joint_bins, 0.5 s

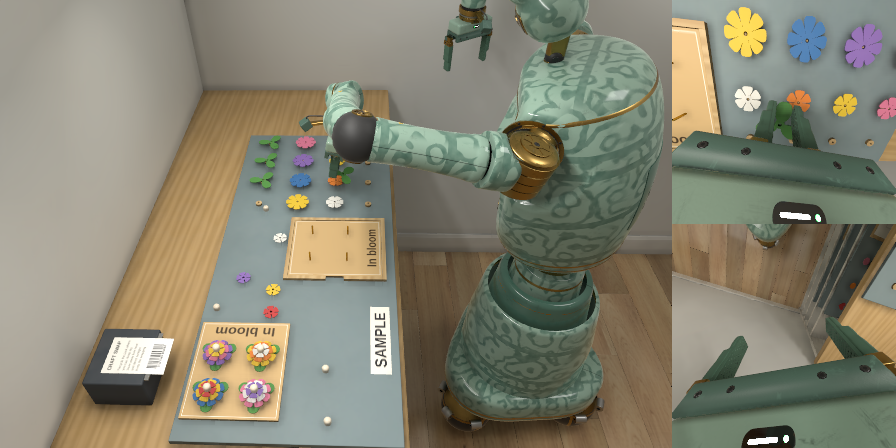R joints 138 72 -102 132 -111 122 -127, 378 -299 214, 0 -1 -100, 57 82 -1, 110. L joints 120 30 -115 99 116 -82 108, 560 146 82, 15 3 -99, 30 -95 2, 22. Torso joints 210. Base. Camera 30 1109 924, 35 -64 -68, -89 -46 -2

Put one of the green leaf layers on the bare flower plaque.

128 128 128 128 128 128 128 255 131 183 123 129 143 114 96 42 128 128 128 128
